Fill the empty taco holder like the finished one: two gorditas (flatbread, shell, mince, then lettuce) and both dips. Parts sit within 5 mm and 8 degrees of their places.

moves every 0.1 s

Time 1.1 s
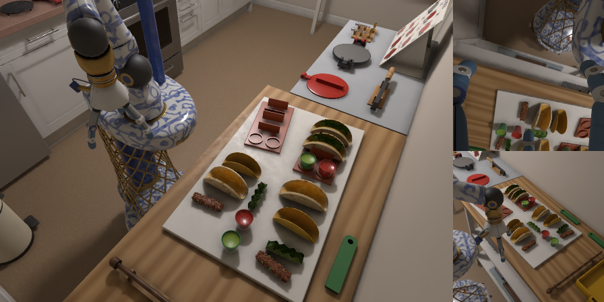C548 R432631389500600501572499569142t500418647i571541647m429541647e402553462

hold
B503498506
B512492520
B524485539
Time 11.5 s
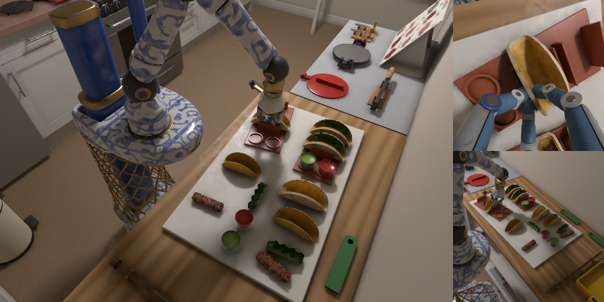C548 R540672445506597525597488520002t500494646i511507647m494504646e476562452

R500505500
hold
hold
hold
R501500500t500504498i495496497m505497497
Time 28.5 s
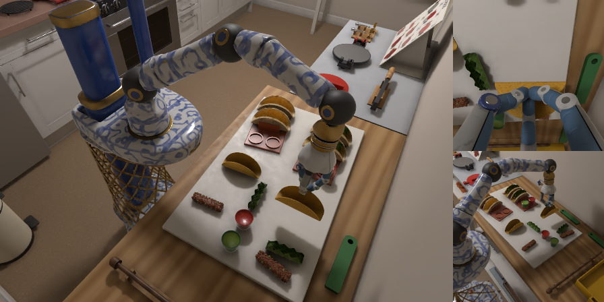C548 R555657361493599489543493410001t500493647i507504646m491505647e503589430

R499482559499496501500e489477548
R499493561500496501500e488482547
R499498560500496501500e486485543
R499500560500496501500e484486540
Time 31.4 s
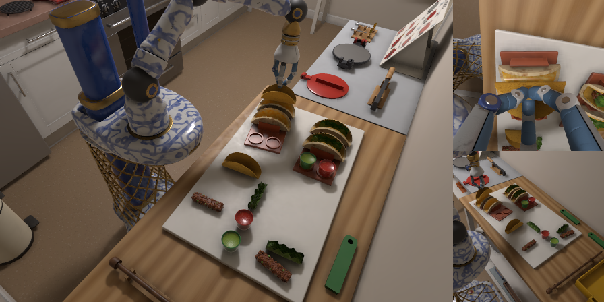C548 R553658479494599484564492424001t500493647i507504646m491505647e477580491

R499519498
R500518499501500500500
R500516500
R500512499
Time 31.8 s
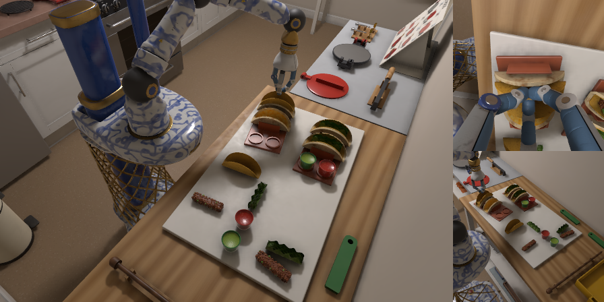C548 R552665478493599485564493424001t500493647i507504646m491505647e478582492

R499508499
R500505500
R500503500
hold
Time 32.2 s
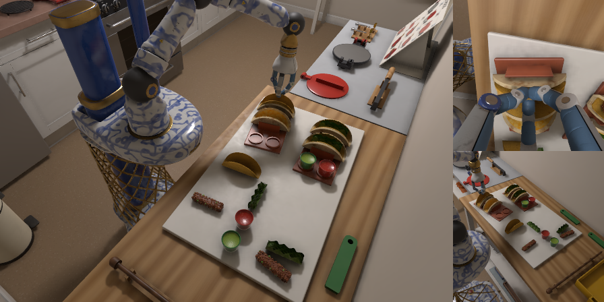C548 R552667478494599485564492424001t500493647i507504646m491505647e479583492

hold
hold
R500500500t500503498i497498498m503497498
Rt500500499i499500500m501500500
Rt500499500i501500500m499500500
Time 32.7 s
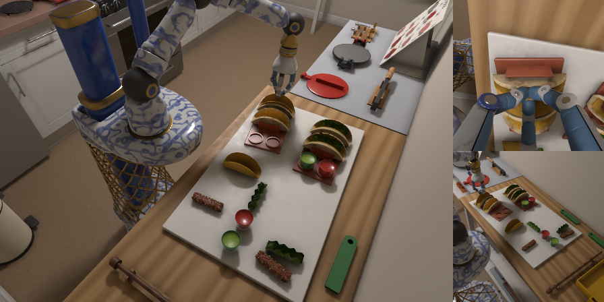C548 R552667478494599485564492424002t500492646i507504646m490506647e479583492

R500499500t500498500i502501500m499501500
Rt500498500m498501499
R500498500t500497500i503502500m498501499
R500496499t500491500i507504500m493504500
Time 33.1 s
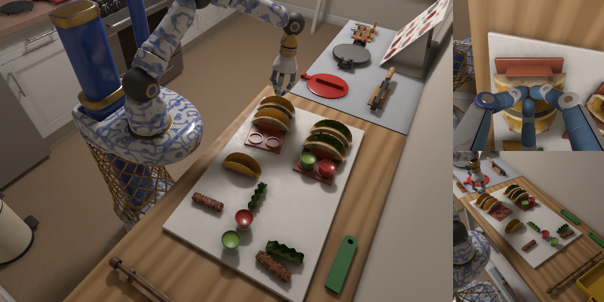C548 R552667478494599485564492424008t500489647i510505646m488507646e479583492

R499492497t500490500i508505500m493504500
R494485489500501500500t500492500m495503500
R489480479
R482482465500501500500e485480489
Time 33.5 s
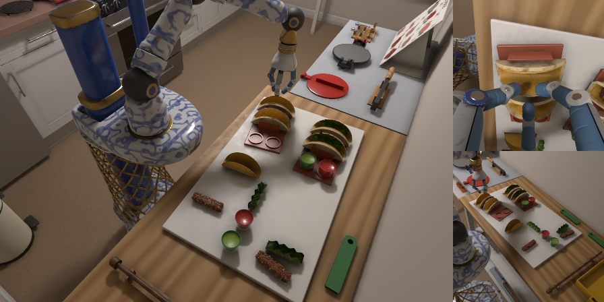C548 R550661474494599485563492423024t500480647i517509646m482510646e476579489

R477488455500502500500i501501500e484479486
R475494450500502500500e486479483
R475498448500502500500e488481482
R474500448500502500500
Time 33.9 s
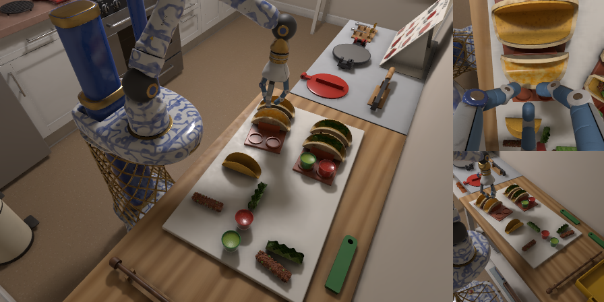C548 R539659451494599486561493421025t500480647i518510646m482510647e470570482

R474500449500503500500
R474501448
R474503448500502500500
R474505448500502500500e499491481
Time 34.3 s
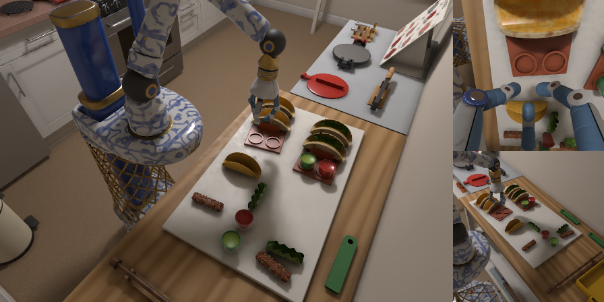C548 R530659432494599487559493419025t500480647i518510646m482510647e467563473

R474505448499502500500
R476504453499502500500
R479504459500502500500
R486503471
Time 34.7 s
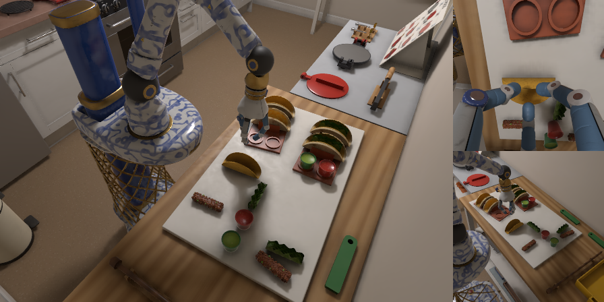C548 R518662411494599488556493417025t500480647i518510646m482510647e467560464

R493501484499501501500
hold
R499500499
hold
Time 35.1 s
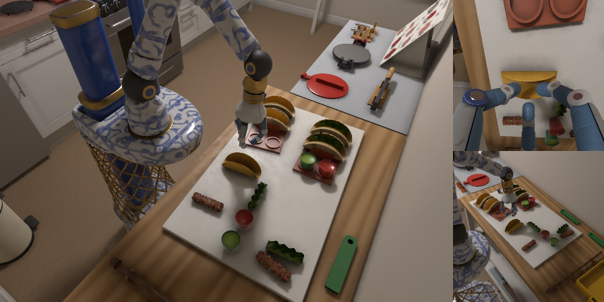C548 R517662408493599487556493417025t500480647i518510646m482510647e468560463

R500500500
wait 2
R500505499
R500511499501500500500
R500518498
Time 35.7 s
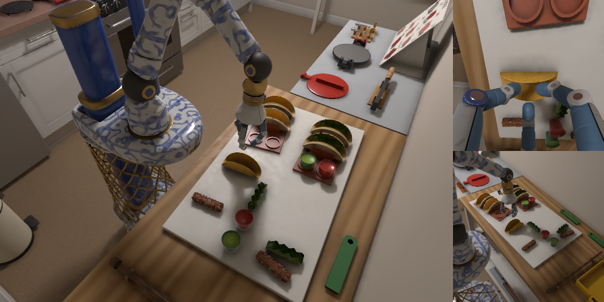C548 R517664408493599488556493417025t500480647i518510646m482510647e469561463

R499522497
R499521498
R499518498
R499511499
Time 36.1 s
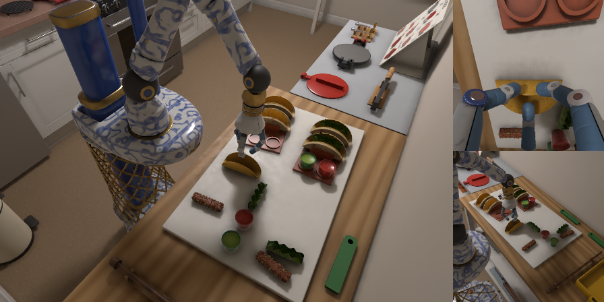C548 R517673407493599488556494417025t500480647i518510646m482510647e475564462

R500506499
R500503500
hold
hold
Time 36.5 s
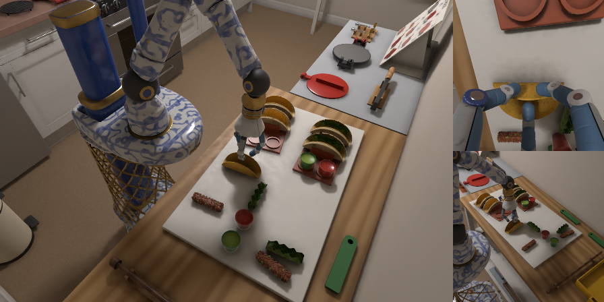C548 R517674407493599488556494417025t500480647i518510646m482510647e476564462

hold
Rt500505500i496498500m504498500
hold
Rt500505500i496498500m504498500
Rt500505500i496498500m504497500
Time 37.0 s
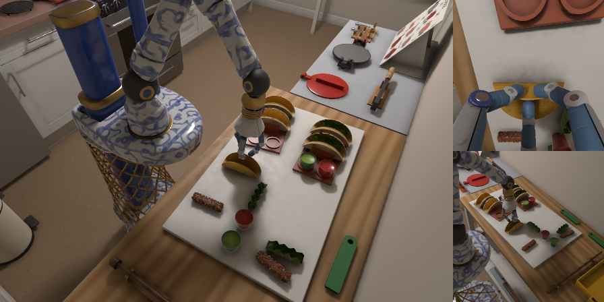C548 R517674407493599488556494417016t500485647i514508646m486508647e476564462

Rt500505500i496498500m504497500
Rt500505500i496497500m504497500
Rt500505500i496497500m505498500
Rt500505500i496497500m505498500
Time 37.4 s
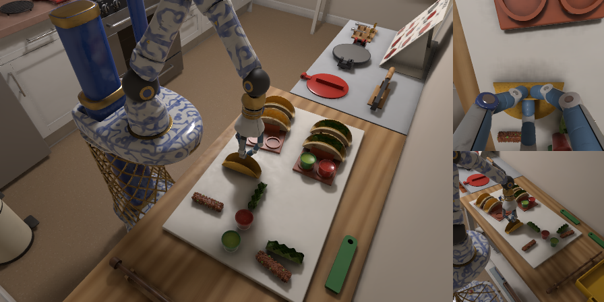C548 R517674407493599488556494417005t500491647i509505647m490506647e476564462

Ri496498500m501500500
Rt500500499i495498500
Rt500502499i498499499m503498498
Rt500506497i495497496m508495496
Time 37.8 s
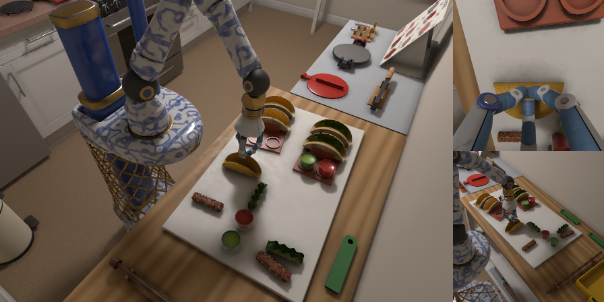C548 R517674407493599488556494417003t500492647i507504647m490506647e476564462

Rt500508497i493497495m510494495
Ri493496496
R500497500t500506497
R499494500
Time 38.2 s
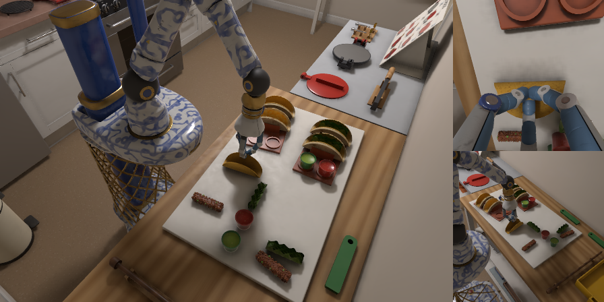C548 R517674407493599488556494417001t500493647i507504646m492506647e476564462

R500484501e490495503
R503470505e482492505
R508459515500499500500e476490507
R515454528499498500500e474490510
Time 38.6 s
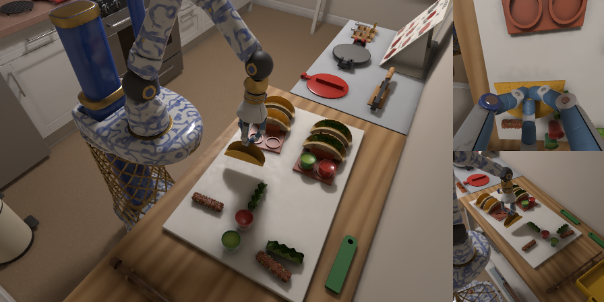C548 R519660411494599488556493418001t500493647i507504646m492506647e469561463

R522460539499498500500e481496514
R526473547499497501500e492503519
R528487550499497501500e502509522
R528496552499497501500e508512524
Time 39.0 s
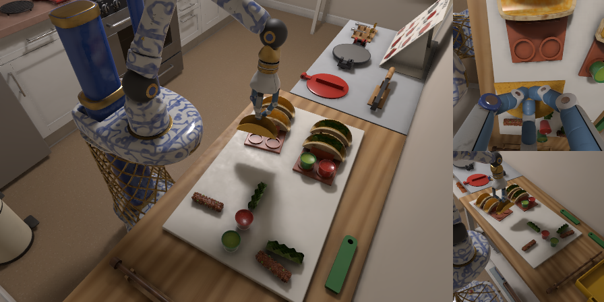C548 R530651430494599485560492420001t500493647i507504646m492506647e464561471

R528502551499497500500e511514524
R528506551500497500500e512517523
R526507549500497500500
R524507545500498500500
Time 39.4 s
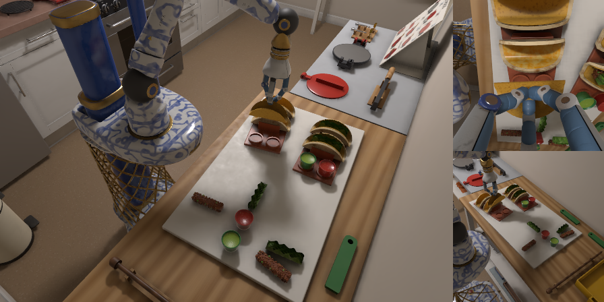C548 R541653451494598484563491423001t500493647i507504646m492506647e469568480

R519505535500498500500
R512504521
R506502509
hold
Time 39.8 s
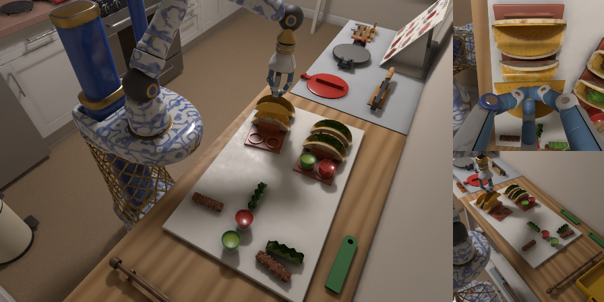C548 R546654459494598483564491424001t500493647i507504646m492506647e472572484

hold
R500499500
hold
R500502500
R500506500500501500500
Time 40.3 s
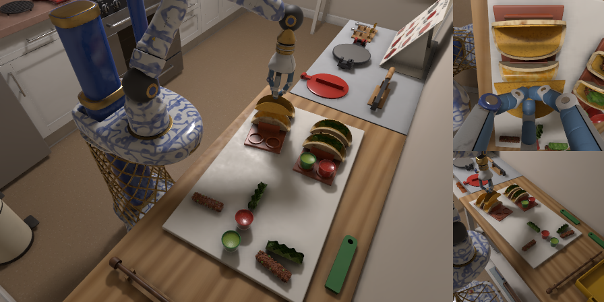C548 R546655459494598484564491424001t500493647i507504646m492506647e472572484

R500512500500503500500
R501517500500504500500
R501520500501503500500
R500519500
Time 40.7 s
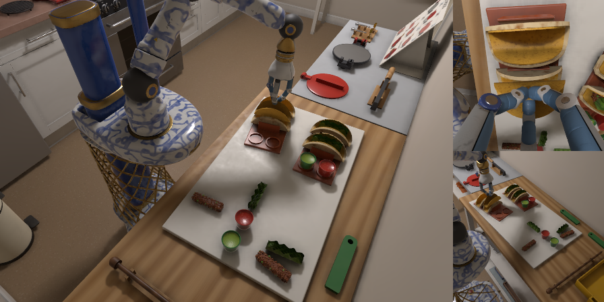C548 R546662459493599485561492421001t500493647i507504646m492506647e475575485

R500516499
R500512500
R500509500
R500505500e501504505
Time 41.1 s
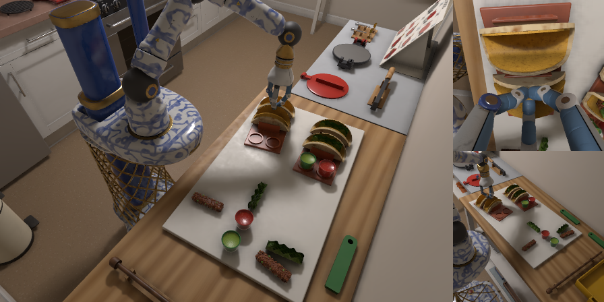C548 R546667459493599485561492421001t500493647i507504646m492506647e476576486

Rm508495496e501503504
R500501500
hold
hold
hold
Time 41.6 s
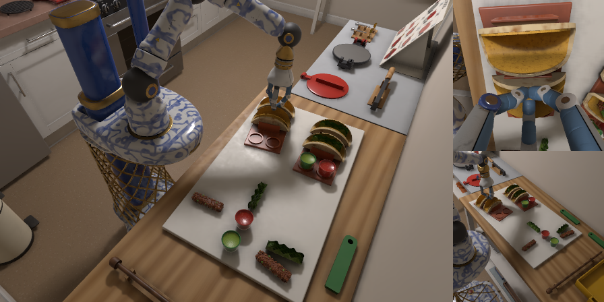C548 R546667459493599485561492421001t500493647i507504646m492506647e477577487

Rt500503498i497498498m504498498
Rt500501500i499500500m501500500
Rt500499500i501501500m499500500
Rt500498500i501501500m499501500
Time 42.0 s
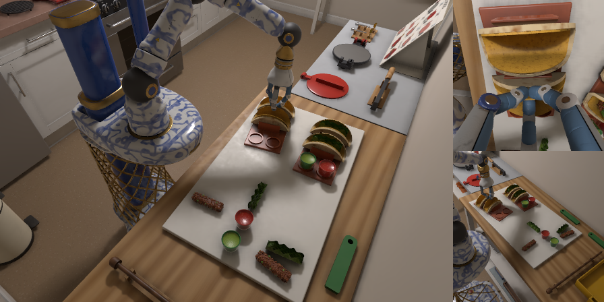C548 R546667459493599485561492421003t500492647i508504647m490507648e477577487

R499499500t500498499i502501499m498501499
R499498500t500497500i503502500
R500495499t500491500i507504500m493503499
R500492497t500487500i511507500m489505499
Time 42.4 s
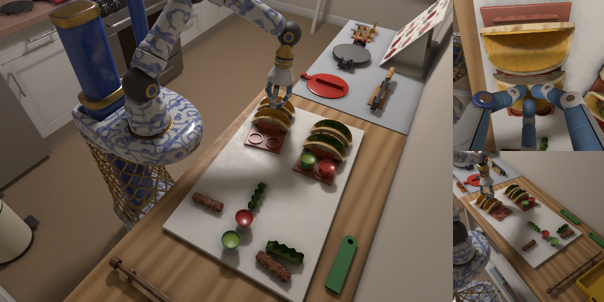C548 R546666459493599485561492421014t500485647i513507646m486508647e476577487

R499486487499501500500t500483500i514509500m486507500
R497482474499502501500t500483500i516510500m485509500
R495484459499503501500t500482500i517510500m484509500
R494490448499503501500t500483500i517509500m484509500
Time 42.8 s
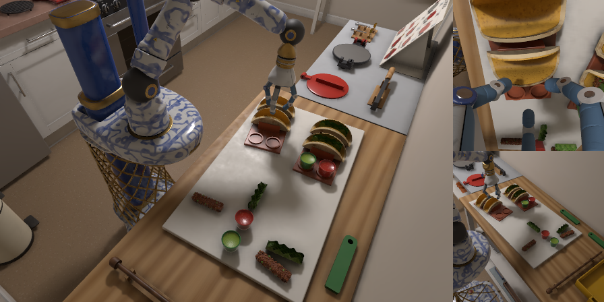C548 R544660446492598484558492419057t500463647i531518646m468518647e476574482

R494495442499504501500t500482500i516509500m484509500
R493498441498504501500t500483500i516509500m484509500e514500481
R493499440498504501500t500482500i516510500m484510500e516502482
R493500442498503501500t500483500i516510500m484510500
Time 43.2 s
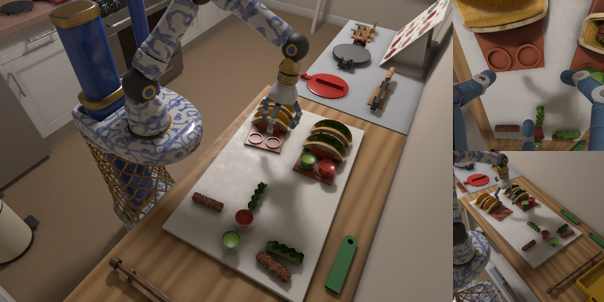C548 R542659422489598483554491416102t500441647i551529647m449530647e481573474

R494500441498504501500t500483500i515509500m485509500
R494500441498504501500m491505500
R493500441498504501500
R493500441498504501500
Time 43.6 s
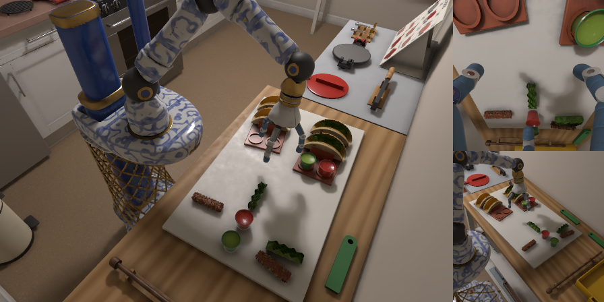C548 R539659397487597482549490413129t500427647i563537647m438536647e489574463

R493501442498503501500e519511472
R493502441498503501500
R493502442497504501500t500501500
R493502441497504500500
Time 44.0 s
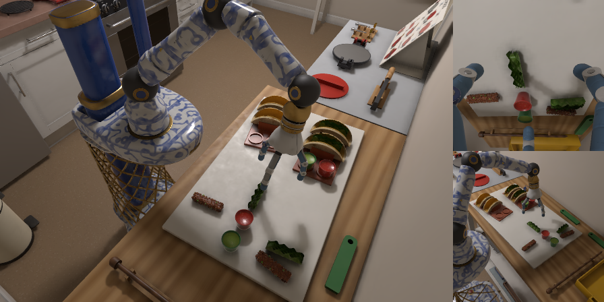C548 R536660373484597480545489411129t500427647i563537647m438536647e497579449

R494502441498504500500
R494502442498503500500
R493503441498503500500e511521459
R493503441498504500500
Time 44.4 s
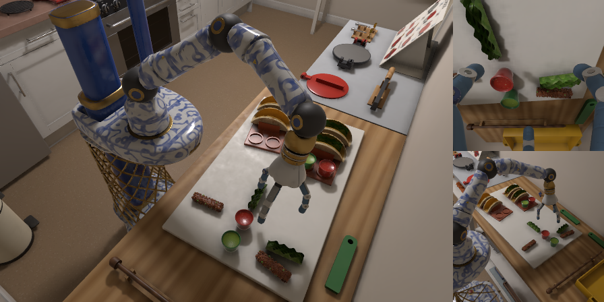C548 R533661348482596479540488409129t500428647i563537647m438536647e502586432

R493503441497504501500
R494502442497503500500
R494502446498503500500
R494502452498503500500
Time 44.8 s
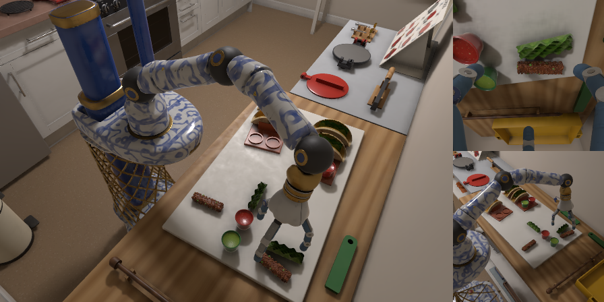C548 R530662325479595478535486407129t500428647i563537647m438536647e502598411

R496502466
R499500481
R500499494499500499500
hold
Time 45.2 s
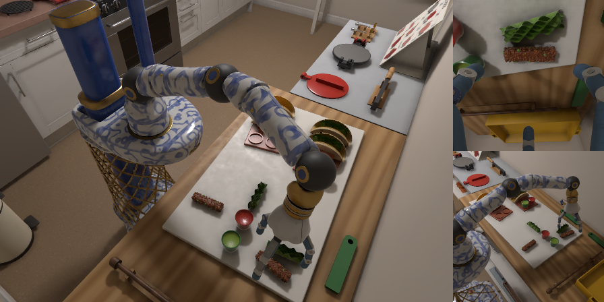C548 R530662317479595477534485407129t500428647i563537647m438536647e499603401

hold
hold
R500508498
R500517497
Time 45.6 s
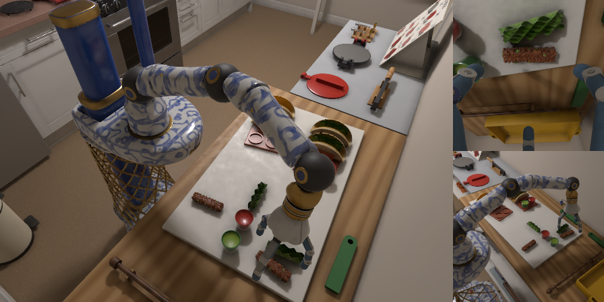C548 R530664317480595477534485407129t500428647i563537647m438536647e500603401

R498527495
R496532494
R495532494
R495526494
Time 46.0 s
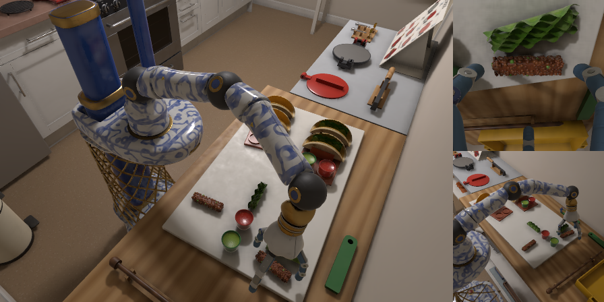C548 R528677315479595477534485407129t500428647i563537647m438536647e501608399

R496518496
R497510497
R499504499
hold
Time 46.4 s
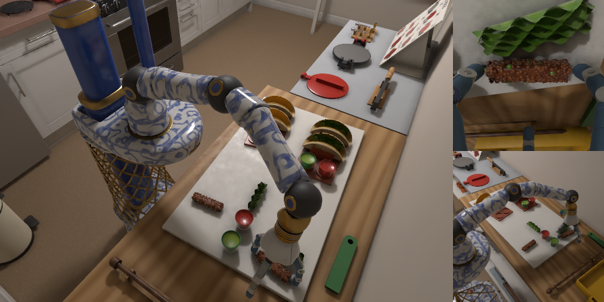C548 R527681314480595476534484407129t500428647i563537647m438536647e501610399

hold
Rt500502500i498499500m501499500
Rt500508500i493496500m506496500
Rt500511500i490494500m509495500
Rt500509500i490494500m509495500
Rt500502500i501500500m509495500
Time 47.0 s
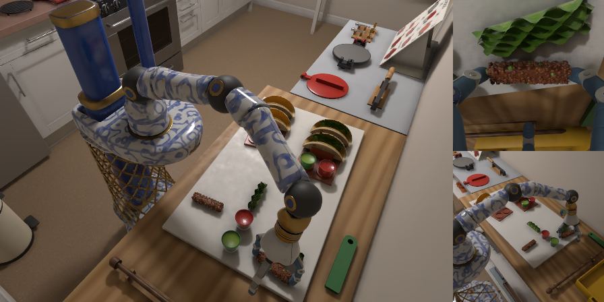C548 R527681314480595476534484407112t500436647i555533647m446531647e501610399

Rt500493500m509495500
Rm509495500
Rt500502500i494496501m501499500
Rt500508500i491495501m501499500
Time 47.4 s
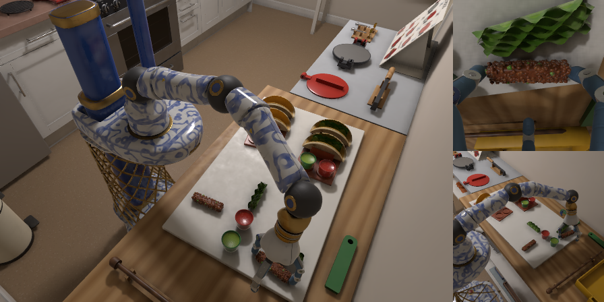C548 R527681314480595476534484407107t500433647i555532647m454526647e501610399

Rt500509500i491495500m501499500
R500499500i493495500m503499500
R500496500i495494500
R500489501i496493500e501498502
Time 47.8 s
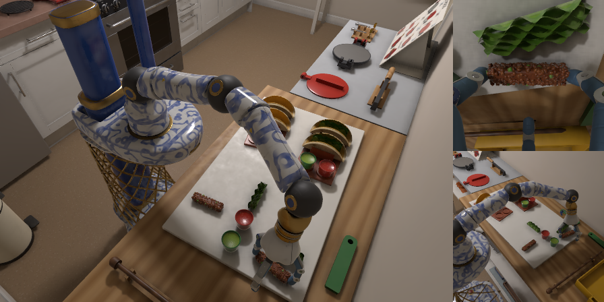C548 R527680314480595476534484407101t500436647i552532647m456526647e501610399

R500475504
R501463511500499500500
R502454525500498500500
R504455541500497500500
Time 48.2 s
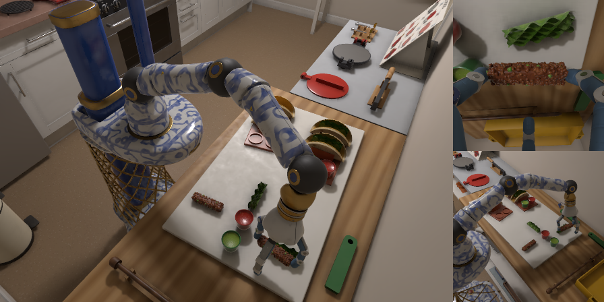C548 R528664321481595476536484408100t500436647i552531647m457526647e501602404

R506467552500496500500
R506480558501496501500e502469554
R506492559501496501500e500476553
R506497559501496501500e496479551
